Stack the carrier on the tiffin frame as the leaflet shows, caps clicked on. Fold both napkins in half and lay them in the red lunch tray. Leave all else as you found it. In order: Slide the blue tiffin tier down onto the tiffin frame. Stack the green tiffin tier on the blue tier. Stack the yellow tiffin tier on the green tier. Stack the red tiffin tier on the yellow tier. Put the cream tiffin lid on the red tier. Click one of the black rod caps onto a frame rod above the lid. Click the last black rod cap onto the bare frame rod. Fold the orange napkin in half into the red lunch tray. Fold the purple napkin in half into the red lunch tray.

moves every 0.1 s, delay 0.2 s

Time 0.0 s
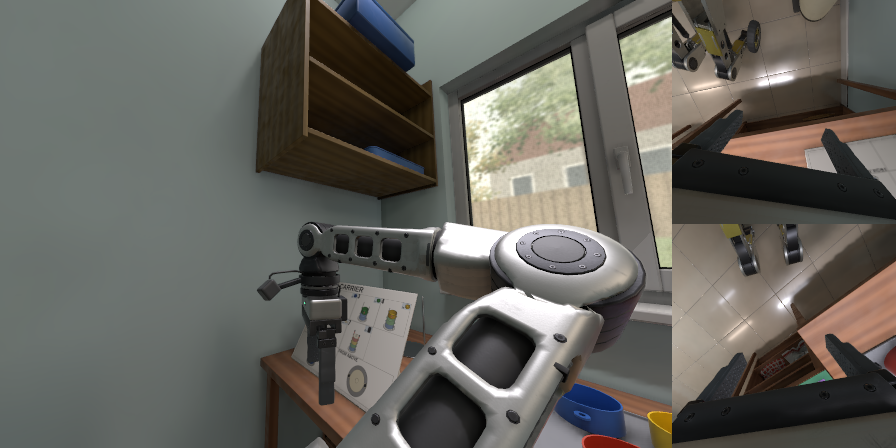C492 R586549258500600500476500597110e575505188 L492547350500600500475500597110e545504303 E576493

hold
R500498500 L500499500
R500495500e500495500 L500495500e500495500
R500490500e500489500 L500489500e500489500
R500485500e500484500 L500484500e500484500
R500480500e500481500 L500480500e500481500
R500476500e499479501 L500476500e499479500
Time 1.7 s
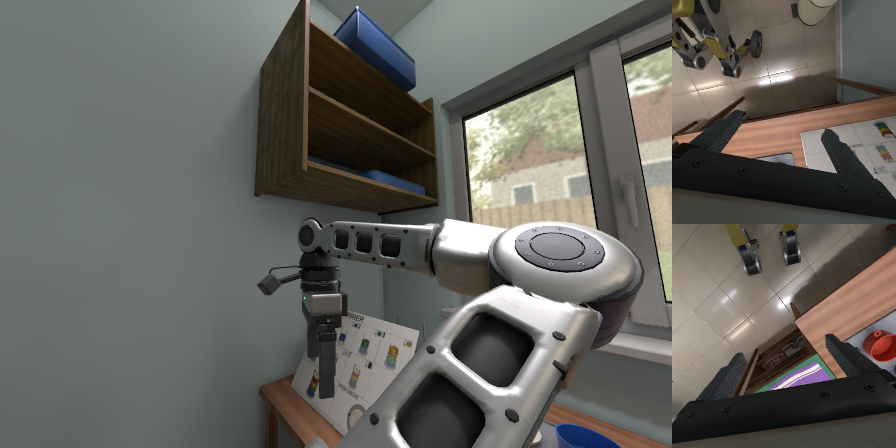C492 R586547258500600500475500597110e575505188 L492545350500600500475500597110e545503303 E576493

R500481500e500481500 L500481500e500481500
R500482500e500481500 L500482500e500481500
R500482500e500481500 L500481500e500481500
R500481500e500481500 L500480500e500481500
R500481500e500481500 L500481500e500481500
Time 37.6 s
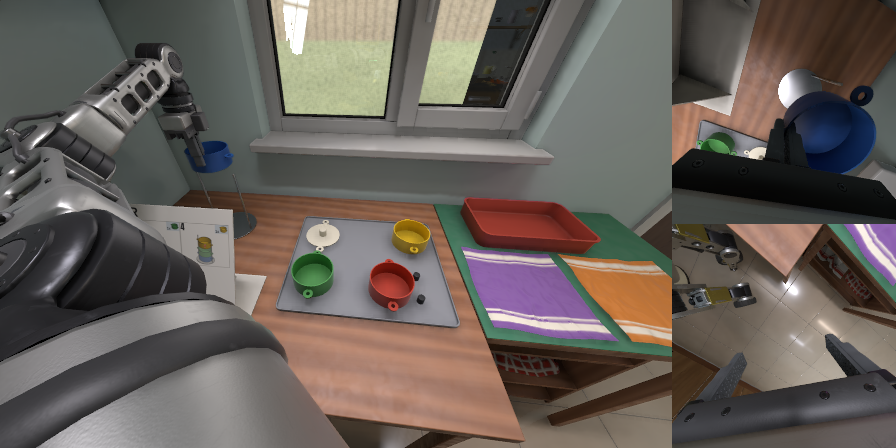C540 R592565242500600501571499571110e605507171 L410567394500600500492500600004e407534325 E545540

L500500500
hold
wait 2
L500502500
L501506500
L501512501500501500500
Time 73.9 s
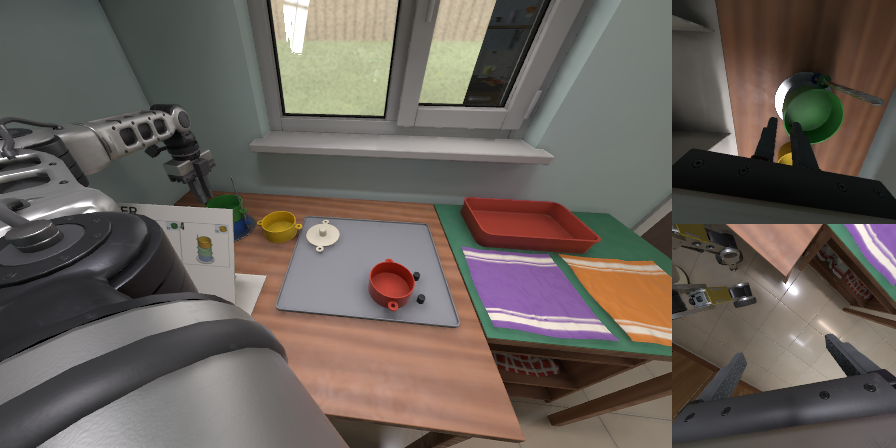C540 R592565242500600501571499571110e605507171 L405592392500600500528500596020e402533320 E545540

L500510501
L499516501
L499521501
L500522501
L500521501
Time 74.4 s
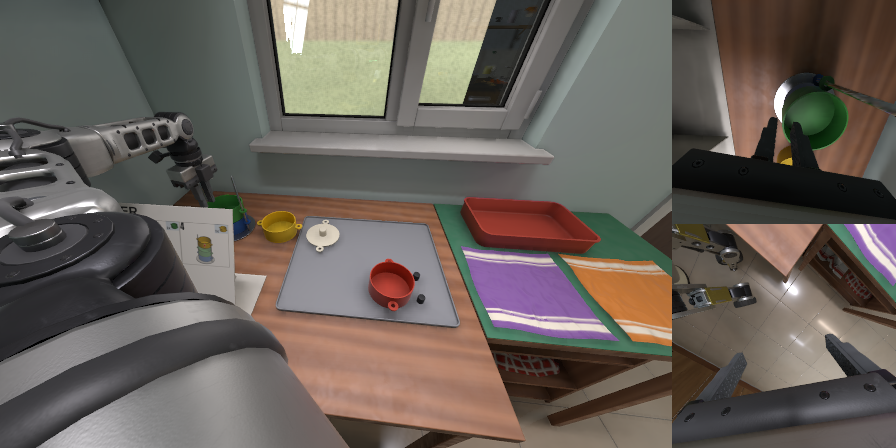C540 R592565242500600501571499571110e605507171 L404599392500600500528500596020e403533321 E545540

L500520500
L500518500
L500514500
L500509500
L500504500
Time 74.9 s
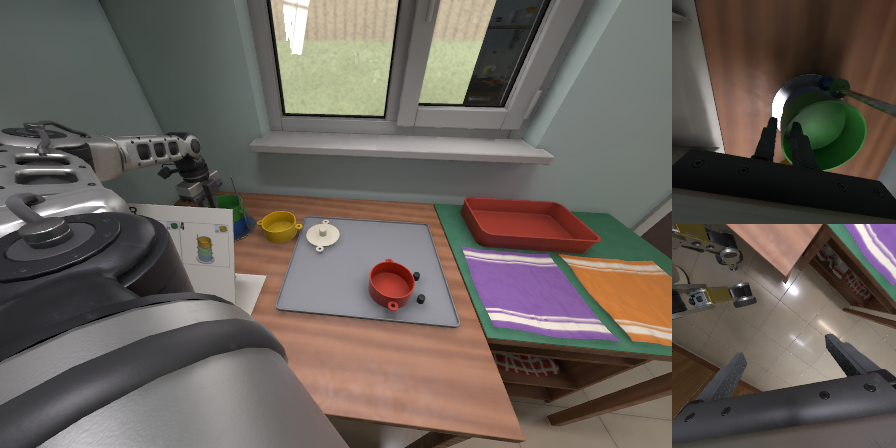C540 R592565242500600501571500571110e605507171 L404609392500600500528500596020e405533323 E545540

hold
hold
L500500500500500500480
hold
hold
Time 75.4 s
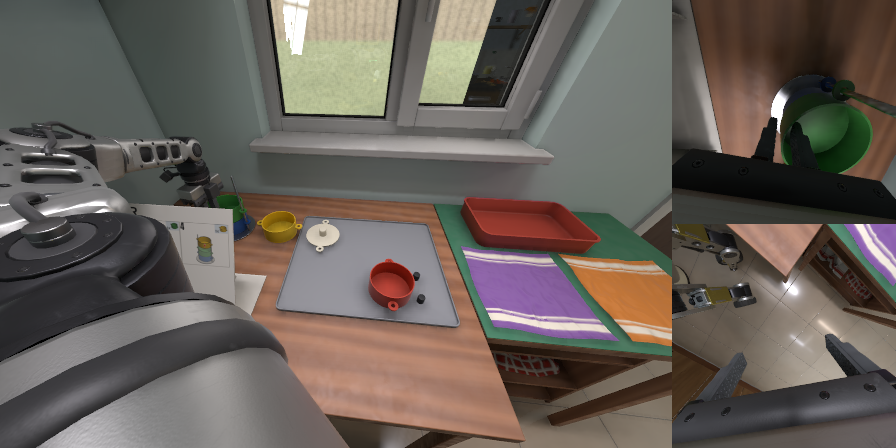C540 R592565242500600501571499571110e605507171 L404610392500600500528500596004e405533324 E545540

hold
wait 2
L500498501
hold
L501498501501500500500
L501498502
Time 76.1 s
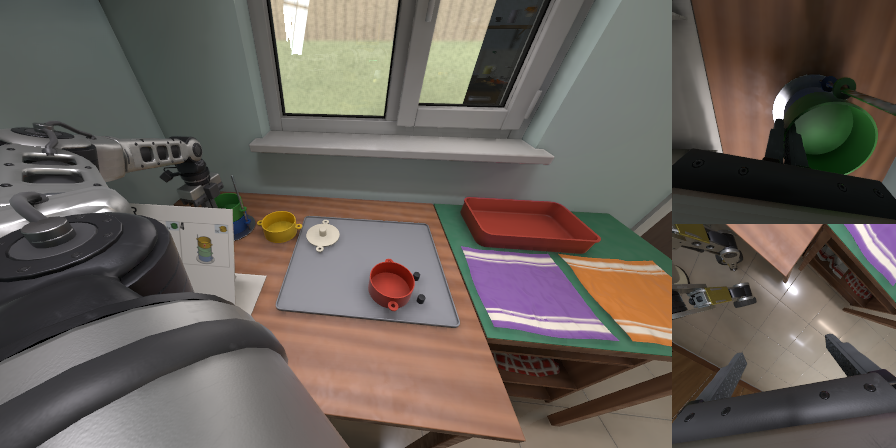C540 R592565242500600501571500571110e605507171 L404610392500600499529501596004e405534324 E545540

hold
L500500502
L500502502
L500503501
L500502500
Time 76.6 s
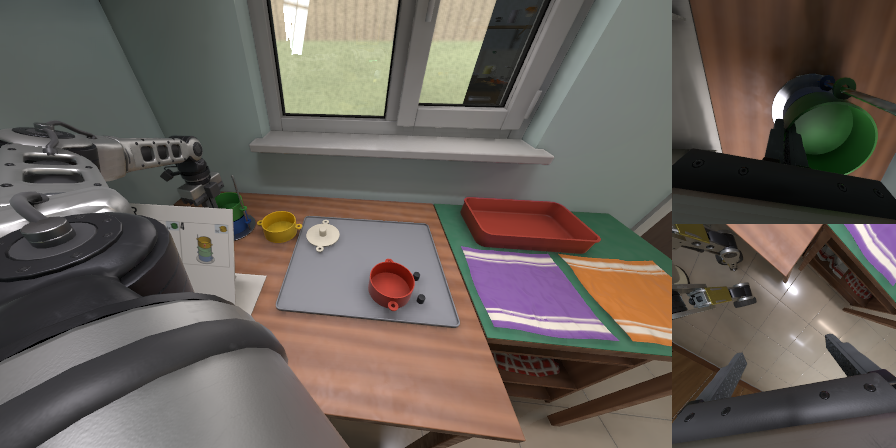C540 R592565242500600501571499571110e605507171 L405610393500600500529500596004e406534324 E545540

L500501500
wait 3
L500500500
hold
L500500500
L500500499500500500516
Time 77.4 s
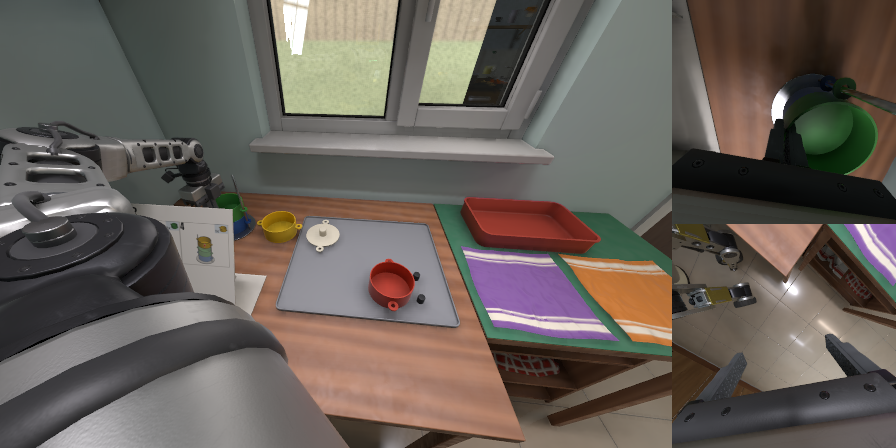C540 R592565242500600501571500571110e605507171 L405611393500600500529500596004e406534324 E545540

hold
L499500500
hold
L500499500
L500493499
L500484499
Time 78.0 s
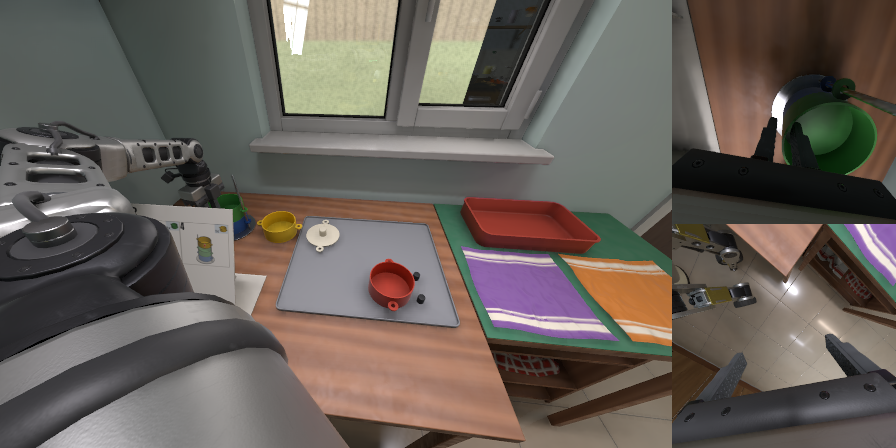C540 R592565242500600501571500571110e605507171 L404611393500600500529500596020e406534324 E545540

L500472499
L501463498
L507463494
L515469491e491501489
L528481488e492502490
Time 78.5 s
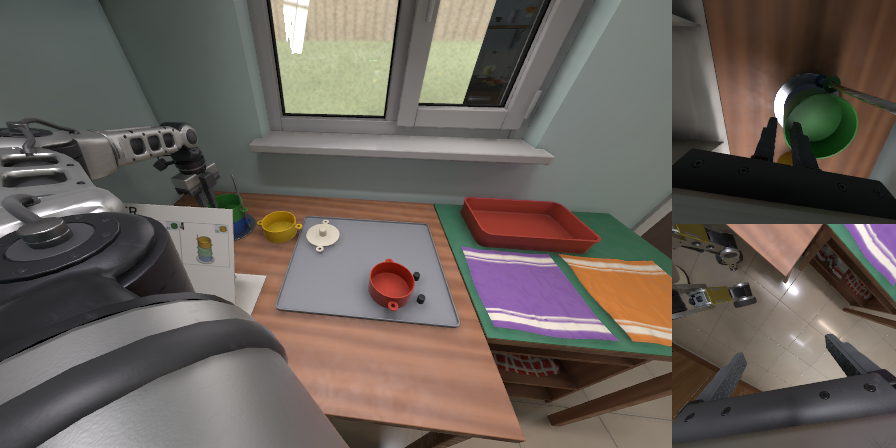C540 R592565242500600501571500571110e605507171 L406596391500600500529500596020e402532320 E545540

L538491486500499500500e494500493
L544497488500498500500e499499498
L547501490499496499500e503501505
L549503493499494499500
L548504496500493499500
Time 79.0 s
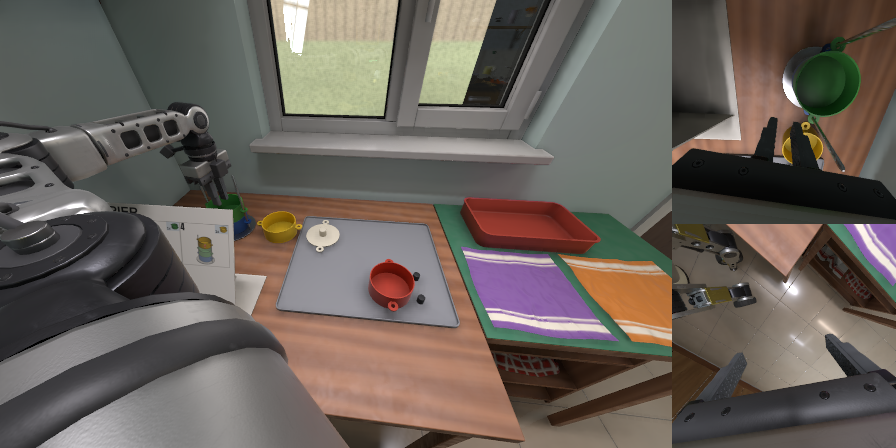C540 R592565242500600501571500571110e605507171 L426591385500600500525500597020e400533318 E545540

L545506497500494500500
L539509497500494500500
L527514499500496499500
L515520501500498499500
L507524502
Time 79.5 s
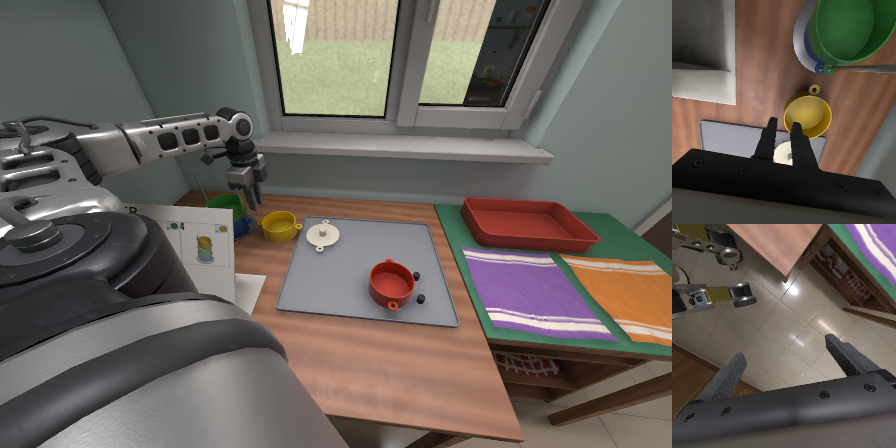C540 R592565242500600501571500571110e605507171 L448595383500600500515500599020e406533325 E545540

L503524502
L500519502
L499512501
L500505500
hold
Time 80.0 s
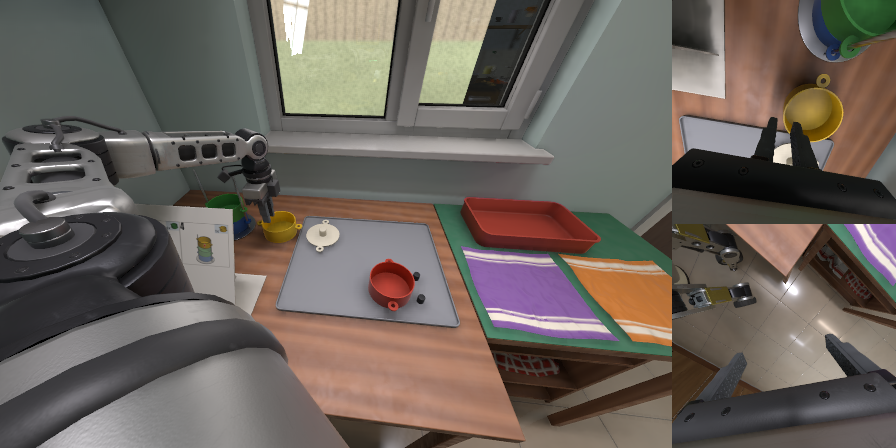C540 R592565242500600501571499571110e605507171 L450606384500600500514500599020e408533327 E545540

hold
hold
L500504501
L500509501
L500516500
L501521500
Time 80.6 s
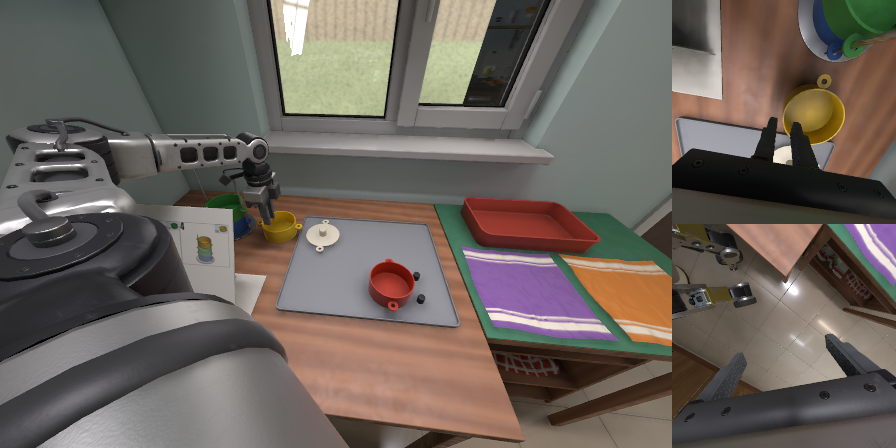C540 R592565242500600501571499571110e605507171 L450607384500600501514499599020e409534328 E545540

L500522500
L500522500
L500520500
L500518500
L500513500
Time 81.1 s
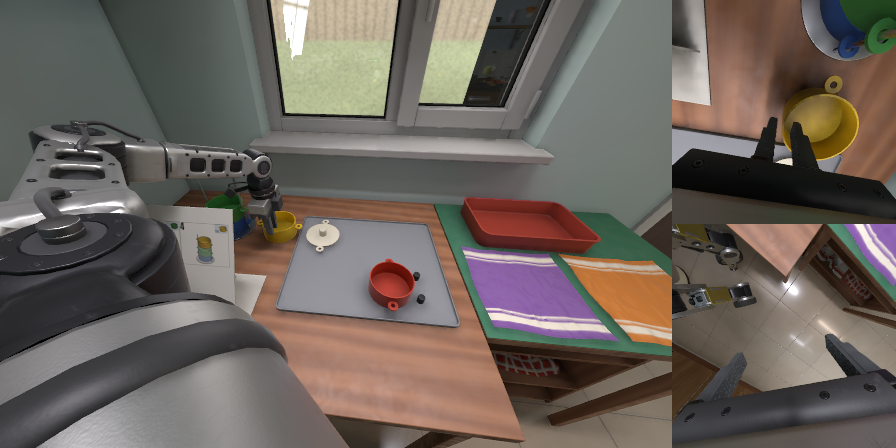C540 R592565242500600501571499571110e605507171 L450618384500600500514500599020e412535330 E545540

L500509500
hold
hold
L500500500499500500480
hold
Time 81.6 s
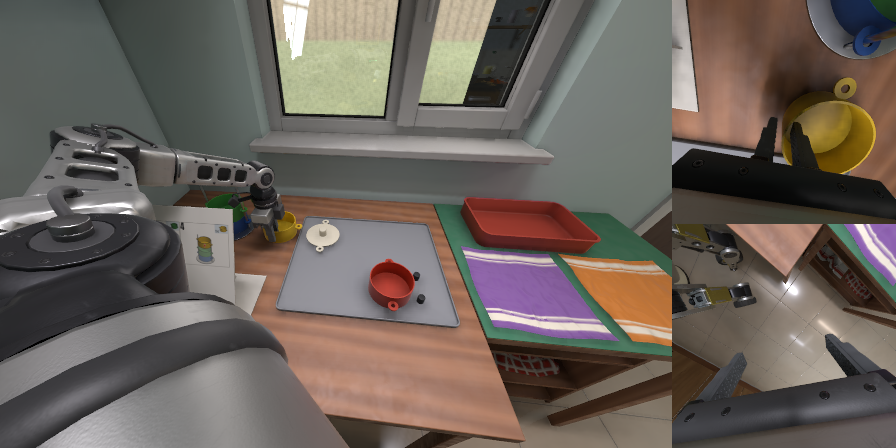C540 R592565242500600501571499571110e605507171 L450624384500600500514500599020e413536331 E545540

hold
hold
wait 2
L500493500
L500483500
L500470500
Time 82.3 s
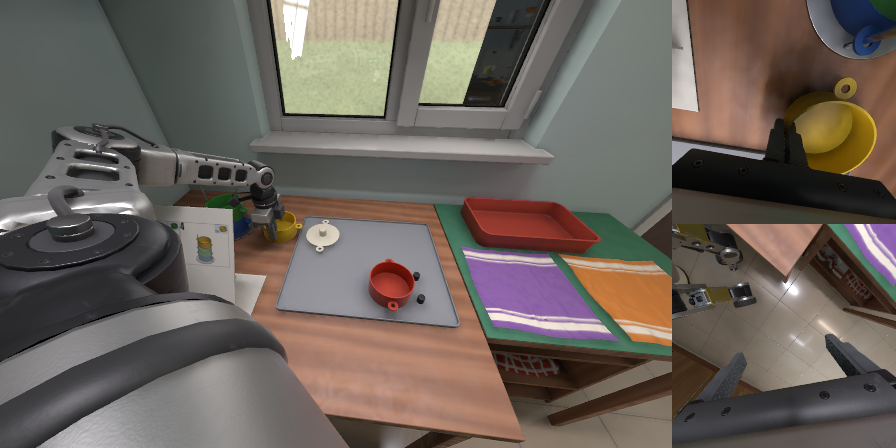C540 R592565242500600501571500571110e605507171 L450623384500600500514500599004e413536331 E545540

L500459500
L499452500
L496450501500501500500
L492449502500502500500
L490449502501502500500
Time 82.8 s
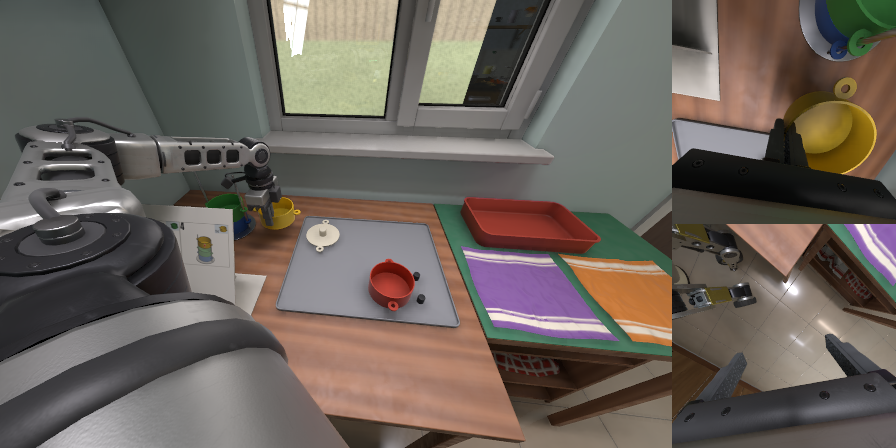C540 R592565242500600501571500571110e605507171 L450603384500600500514500599004e408533327 E545540

L489448502501503500500
L488448502500503501500
L486451503500503501500
L483457504500503500500
Re500499500 L473469505500503500500e500503500
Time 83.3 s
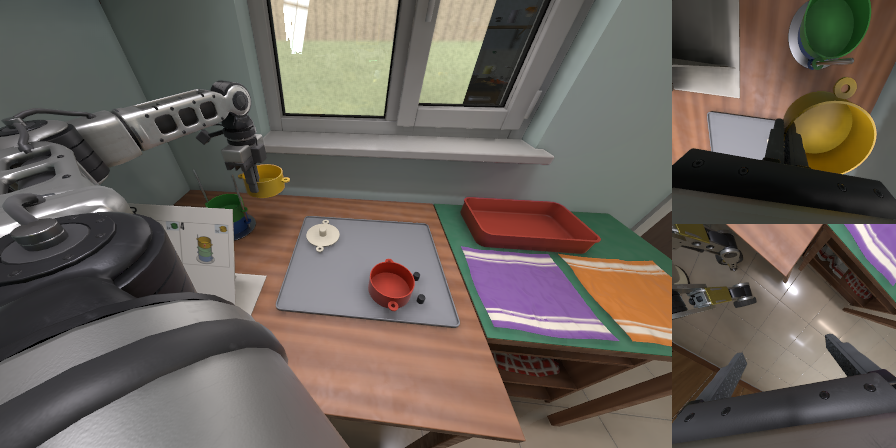C540 R592565242500600501571500571110e605507171 L444575385500600500519500598004e406532325 E545540

L463481507500503500500
L454492508500503500500
L450500509500503500500
L451502509501502500500
L455503508501502501500
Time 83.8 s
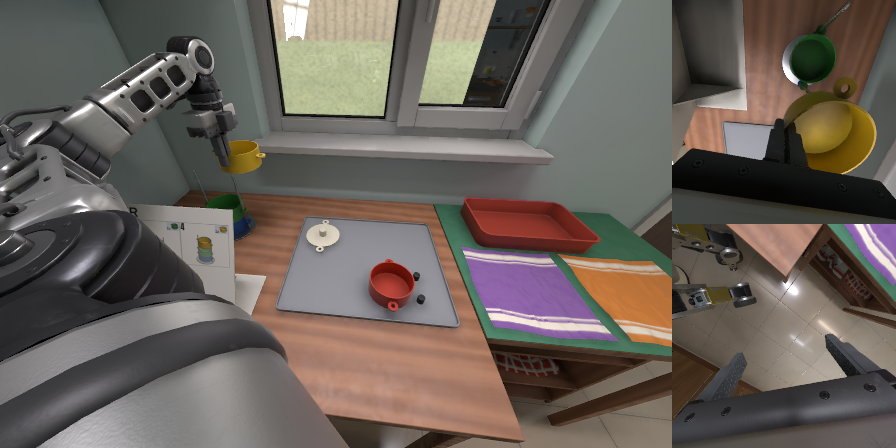C540 R592565242500600501571499571110e605507171 L425563389500600499525501597004e405532324 E545540

L465506506501502501500
L477508505
L487507504
L494505502
hold
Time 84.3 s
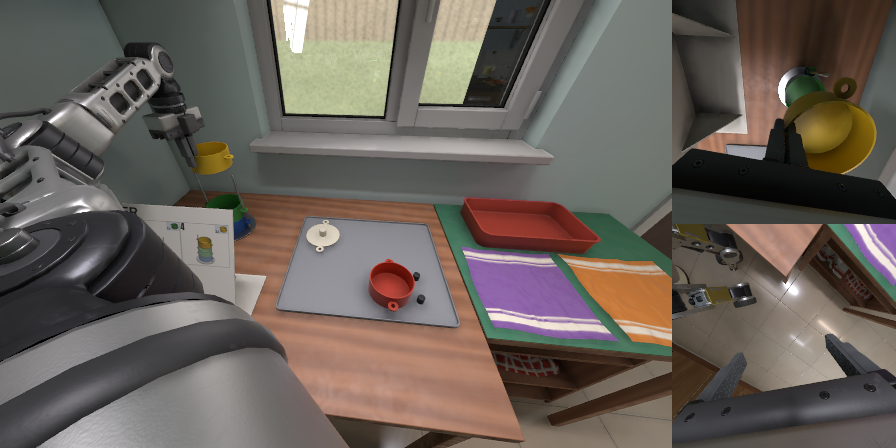C540 R592565242500600501571499571110e605507171 L405567392500600499528501596004e405532323 E545540

hold
hold
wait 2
L500502500
L501506500
L501512499501499499500
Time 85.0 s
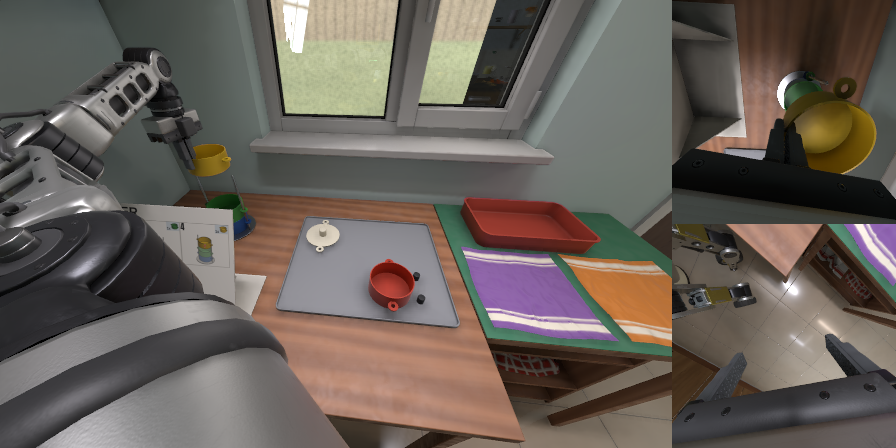C540 R592565242500600501571500571110e605507171 L405568393500600500528500596004e405532323 E545540

L501517499
L501519500
L501519500500500500500
L500519500
L500519500
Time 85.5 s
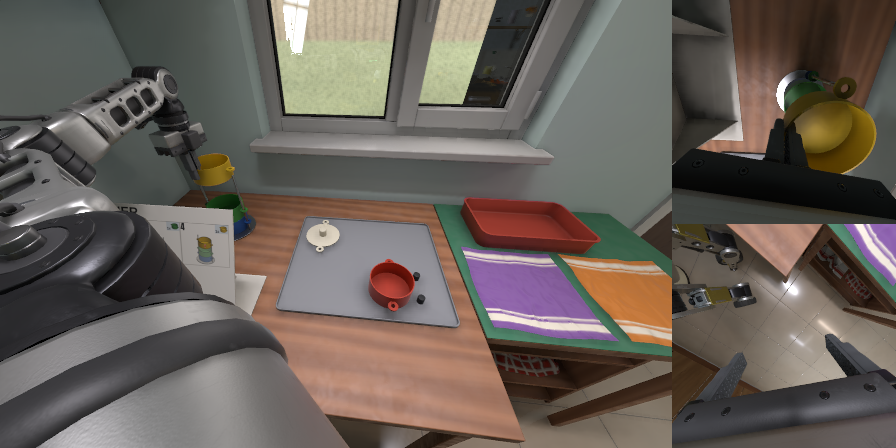C540 R592565242500600501571500571110e605507171 L405578392500600500527500596004e403533321 E545540

L500523500
L500529500
L500531501
L500528500
L501521500
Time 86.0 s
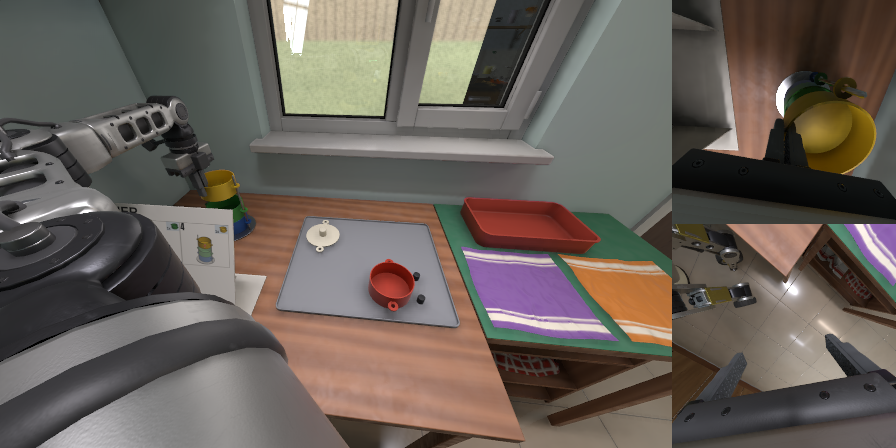C540 R592565242500600501571499571110e605507171 L405592392500600500527500596004e403533320 E545540

L501514500
L500508500
L500504500
hold
hold
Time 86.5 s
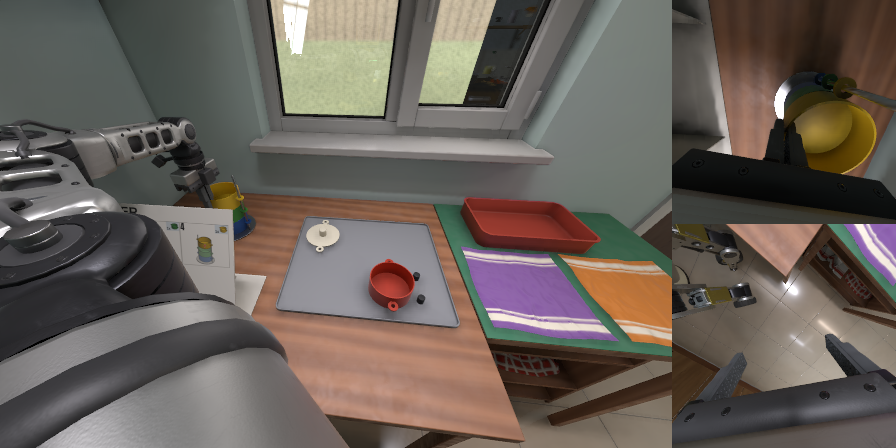C540 R592565242500600501571499571110e605507171 L405599392500600500527500596004e403533321 E545540

hold
L499500500500500500516
hold
L500500500
hold
L500496500e500503499
L500489499e499503498
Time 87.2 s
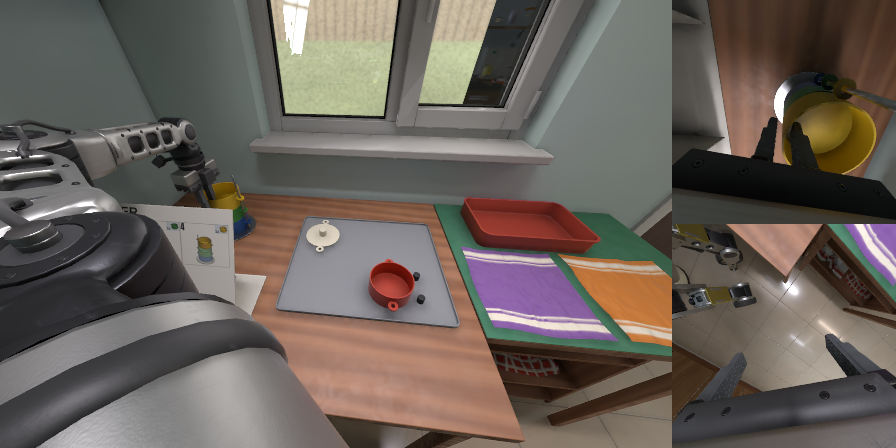C540 R592565242500600501571500571110e605507171 L405599392500600500527500596020e403533321 E545540

L502480497500499500500e497502495
L508472494500497500500
L518474491500493500500
L531483488500489500500
L542492487499486500500
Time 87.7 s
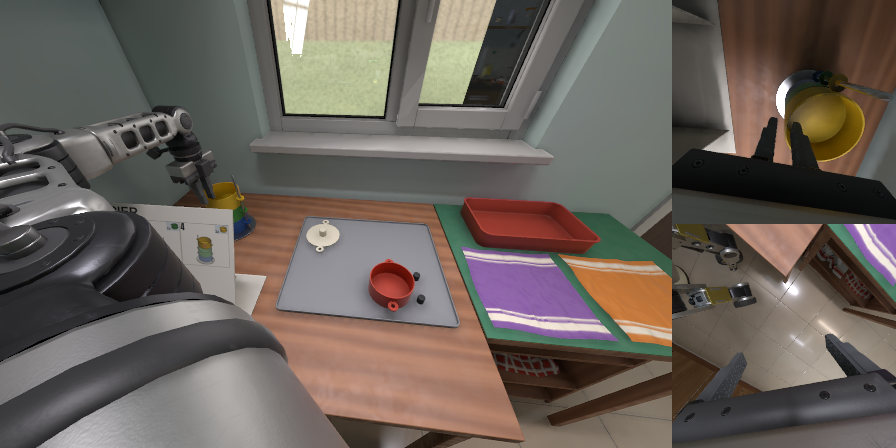C540 R593565242500600501571499571110e605507171 L408590391500600500523500597020e401534318 E545540

L548496487499484500500
L551498487500483500500
L551500486500483500500
L549502484500483499500
L549504483499482499500
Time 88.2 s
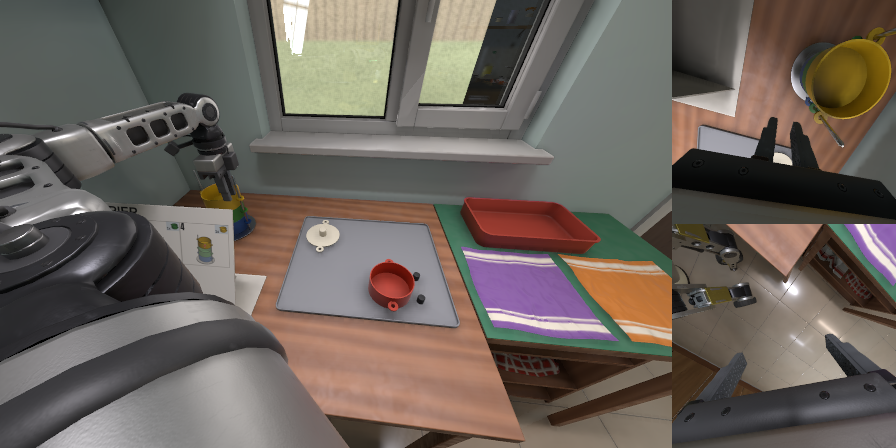C540 R592565242500600501571500571110e605507171 L432586383500600500496500600020e401533319 E545540

L549506482499482499500
L548506481500483500500
L548506480500483500500
L548505481500483499500
L548505481499482499500
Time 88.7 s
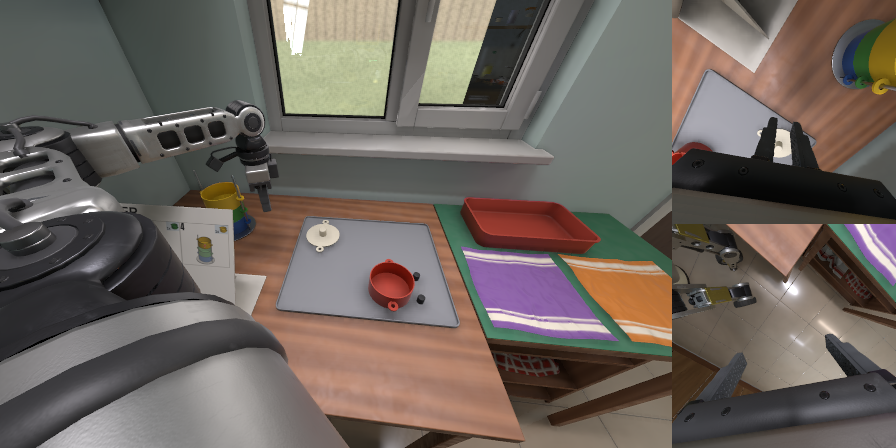C540 R592565242500600501571499571110e605507171 L459588373500600500464499593020e407533325 E545540

L548506481499482500500
L549506481500483500500
Re500500499 L549506482500483500500e530499522
L548506481500483500500e533497522
L548505481500482500500
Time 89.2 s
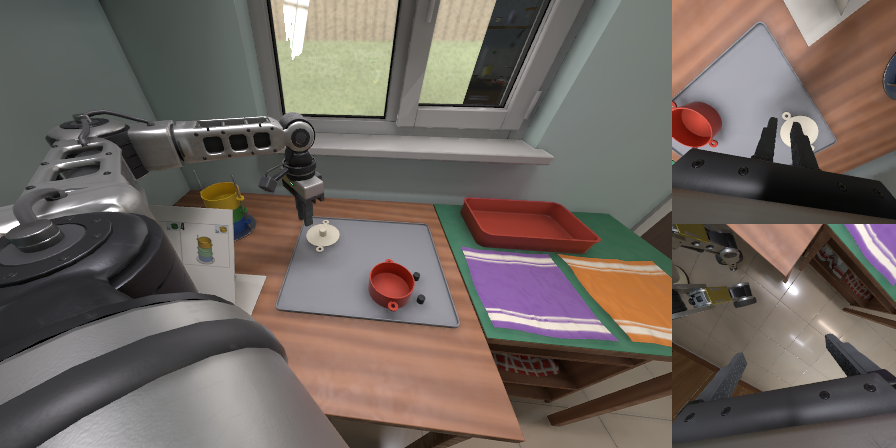C540 R592565242500600501571499571110e605507171 L485592363500600500436500577020e421533337 E545540

L548506481500482499500
L548505482500483499500
L548505481500483500500
L549505481500483500500e547500512
L548506481500483499500e547500508
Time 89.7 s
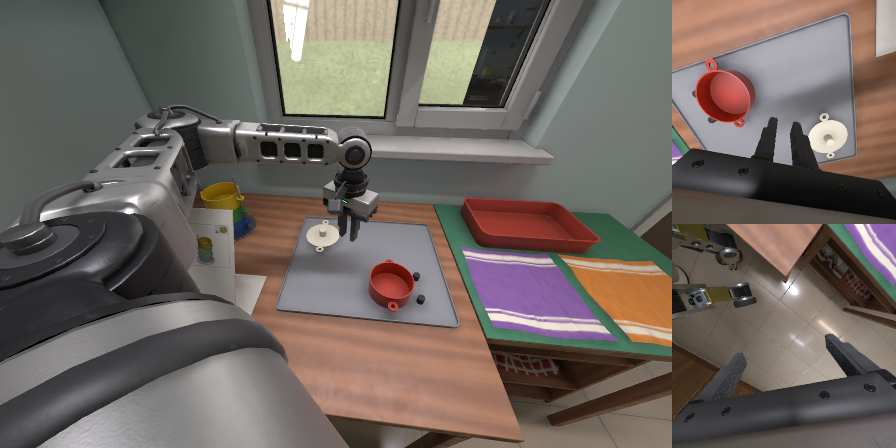C540 R592565242500600501571499571110e605507171 L515595351500600500413500550020e443534347 E545540

L548506481500483499500e547501505
L546506482500483500500
L544506483500484500500
L536510485500487499500
L524515490500491499500
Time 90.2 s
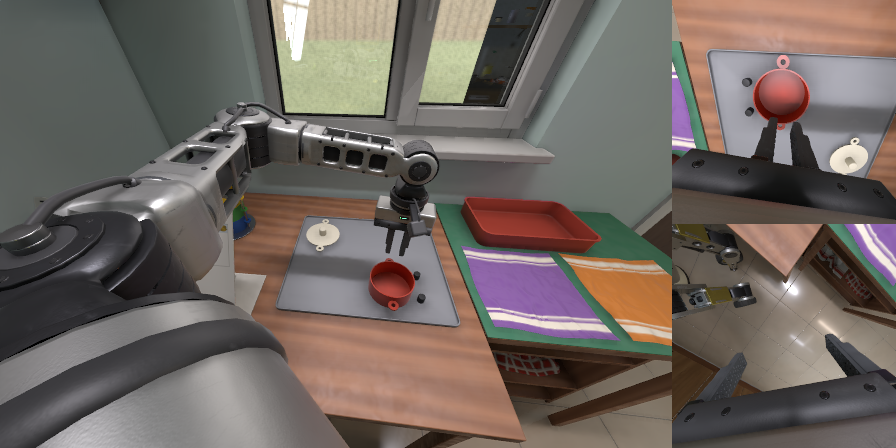C540 R592564242500600501571500571110e605506171 L538597342499600500403499523020e469534349 E545540

L513515495
L505512499500499500500
L501508500
hold
L499500500500500499500
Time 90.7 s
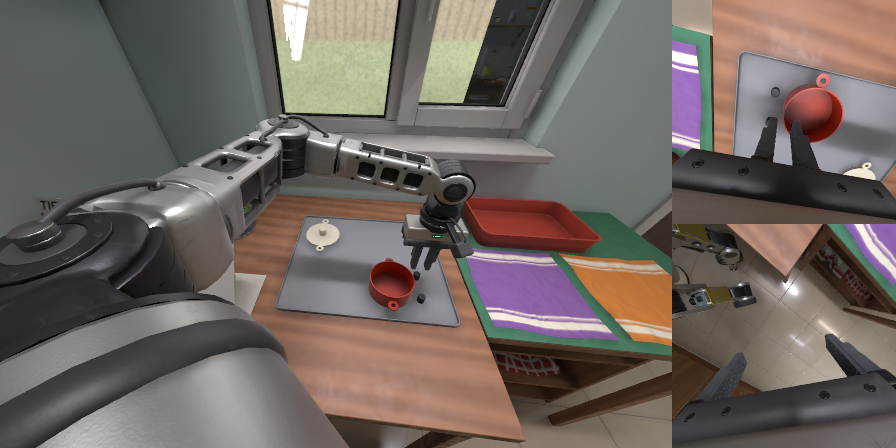C540 R592564242500600501571499571110e605506171 L547604338499600500401499512020e477538347 E545540

hold
hold
hold
L500504501
L500509501
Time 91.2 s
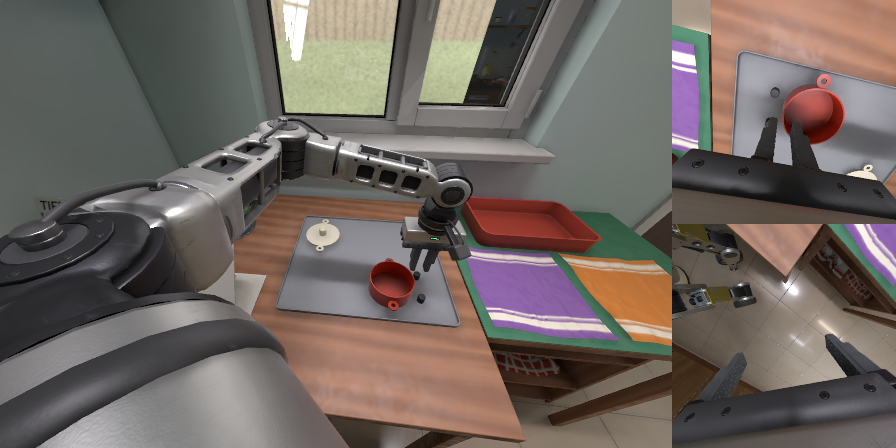C540 R592564242500600501571500571110e605506171 L547604338500600500401500512020e477538347 E545540

L500516500500499500500
L500521500
L500523500
L500522500
L500520500501500500500
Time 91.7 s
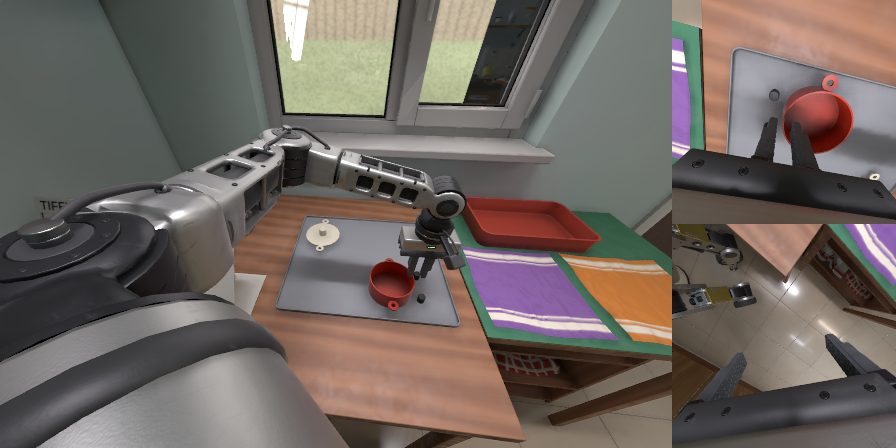C540 R592564242500600501571500571110e605506171 L547613338500600500401500511020e477542347 E545540

L500518499e504504498
L500513500
L499509500
hold
hold
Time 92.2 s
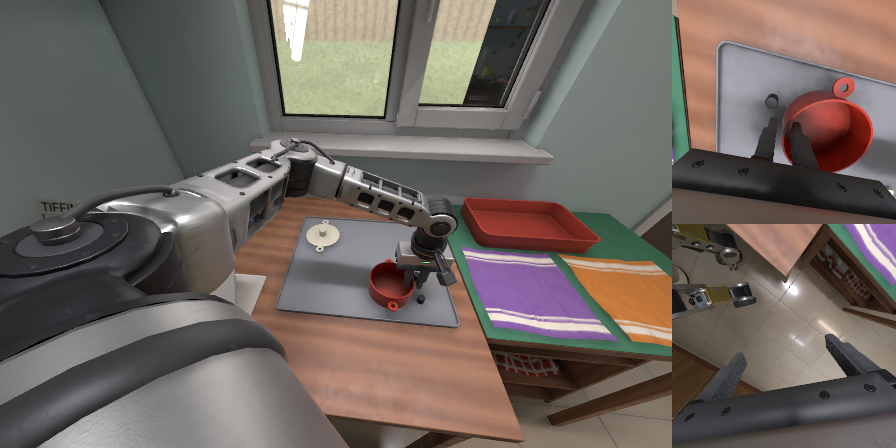C540 R593565242500600501571499571110e605507171 L547623338500600500401500511020e479546346 E545540

L501500500500500500480
hold
L500500500
hold
hold
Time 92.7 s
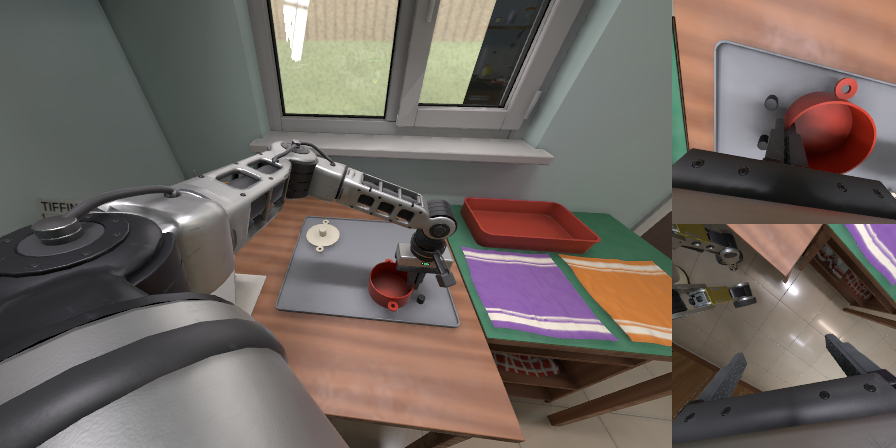C540 R592565242500600501571500571110e605507171 L547623338500600500401500511004e479546346 E545540

hold
L500492500
L500483500
L500470500
L499461501
L493458503500503501500
L485462506500506501500
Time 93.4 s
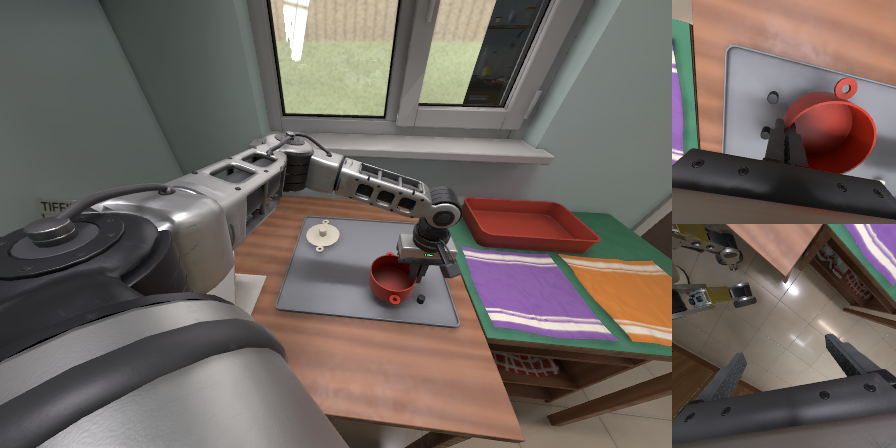C540 R592565242500600501571500571110e605507171 L547611338500600500401500510004e477541347 E545540

L472469511500510500500
L462476515500513500500e461487504
L456481516499516501500e456487502
L454482517499517501500
L453482517500517501500
